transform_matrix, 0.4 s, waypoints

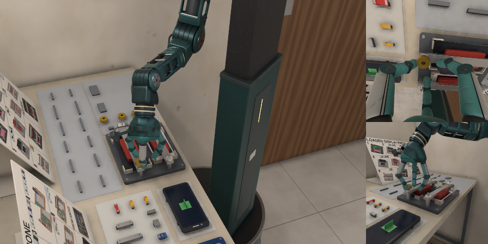R -12 431 70, 0 0 -100, 54 -84 0, 45, tips 0 -30 152, 28 16 153, -26 15 153. Base. Camera -661 1200 1030, 43 -64 -63, -82 -58 3
matrix: 0.840 0.543 0.002 -0.012 0.543 -0.840 0.001 0.431 0.002 0.000 -1.000 0.070; gripper: 0.045; thumb: 0.000 -0.030 0.152; index: 0.028 0.016 0.153; middle: -0.026 0.015 0.153
base: 0.000 0.000 0.000

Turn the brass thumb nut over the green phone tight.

matrix: 0.806 0.592 -0.002 -0.012 0.592 -0.806 0.000 0.472 -0.002 -0.002 -1.000 0.070; gripper: 0.042; thumb: 0.000 -0.029 0.152; index: 0.026 0.015 0.152
